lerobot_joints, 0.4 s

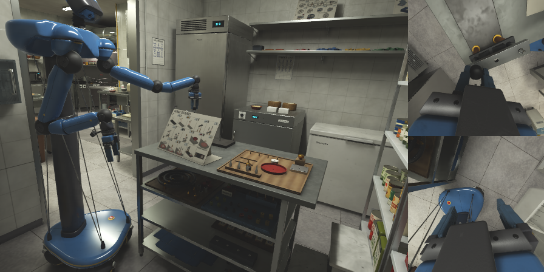R joints 0 -31 140 0 -100 -4, 269 -215 918, 15 0 -99, 8 -100 1, 94. L joints 25 63 45 0 -107 -93, 671 493 1102, 0 0 -100, -93 -38 0, 29. Torso joints 735. Base. Camera 744 -1409 1383, 1 96 -26, 100 0 5
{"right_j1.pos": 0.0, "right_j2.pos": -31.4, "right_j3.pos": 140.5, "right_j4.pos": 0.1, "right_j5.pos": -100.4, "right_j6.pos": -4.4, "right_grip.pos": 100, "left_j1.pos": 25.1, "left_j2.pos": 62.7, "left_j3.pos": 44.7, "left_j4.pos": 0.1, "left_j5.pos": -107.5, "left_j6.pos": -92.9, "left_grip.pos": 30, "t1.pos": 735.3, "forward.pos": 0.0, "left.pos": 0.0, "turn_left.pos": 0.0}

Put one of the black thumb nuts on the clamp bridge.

{"right_j1.pos": 0.2, "right_j2.pos": -31.5, "right_j3.pos": 140.5, "right_j4.pos": 0.1, "right_j5.pos": -100.4, "right_j6.pos": -4.6, "right_grip.pos": 100, "left_j1.pos": 25.0, "left_j2.pos": 62.1, "left_j3.pos": 45.9, "left_j4.pos": 0.4, "left_j5.pos": -107.7, "left_j6.pos": -143.2, "left_grip.pos": 0, "t1.pos": 735.3, "forward.pos": 0.0, "left.pos": -0.2, "turn_left.pos": 0.0}
